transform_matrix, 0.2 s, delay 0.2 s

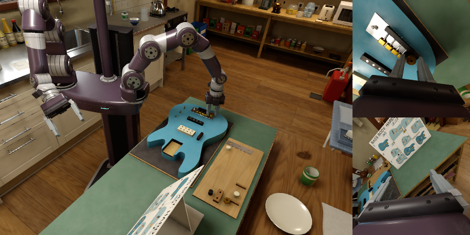R 377 44 1090, 48 72 -49, 64 -68 -37, 94. L -81 582 935, 1 -1 -100, -24 97 -1, 34. Base. Camera 965 549 1684, -78 -12 -61, -20 98 6
right matrix: 0.601 0.637 0.483 0.377 0.134 -0.676 0.724 0.044 0.788 -0.371 -0.492 1.090; gripper: 0.094
left matrix: -0.970 -0.242 0.011 -0.081 -0.242 0.970 -0.006 0.582 -0.009 -0.008 -1.000 0.935; gripper: 0.034
base: 0.000 0.000 0.000

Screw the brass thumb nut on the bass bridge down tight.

right matrix: 0.600 0.637 0.484 0.377 0.134 -0.676 0.724 0.043 0.788 -0.370 -0.491 1.089
left matrix: -0.724 -0.690 0.009 -0.081 -0.690 0.724 -0.003 0.582 -0.005 -0.008 -1.000 0.935; gripper: 0.039
